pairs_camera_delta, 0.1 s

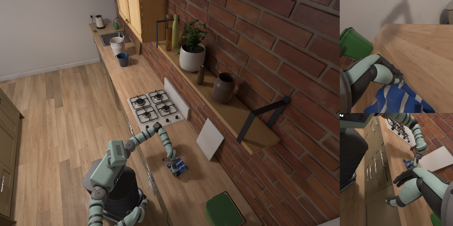R -184 681 1333, -4 68 73, 34 -68 65, 40, tips 12 13 104, 18 66 105, 3 66 106. L 32 545 1651, -3 69 72, -36 -68 64, 0, tips 12 -31 106, 17 -43 106, 4 -43 107. Camera 1590, 3 -68 -73

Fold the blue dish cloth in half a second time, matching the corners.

R: position x=+0 y=+0 z=+0 grip=+1 thumb thumb_x=+0 thumb_y=+0 thumb_z=+0 index index_x=+0 index_y=+0 index_z=+0 middle middle_x=+0 middle_y=+0 middle_z=+0 | L: position x=+1 y=+0 z=+1 rotation rx=+0.0 ry=-0.1 rz=+0.0 grip=+1 thumb thumb_x=+3 thumb_y=-27 thumb_z=-11 index index_x=-1 index_y=+16 index_z=-7 middle middle_x=+1 middle_y=+9 middle_z=-4
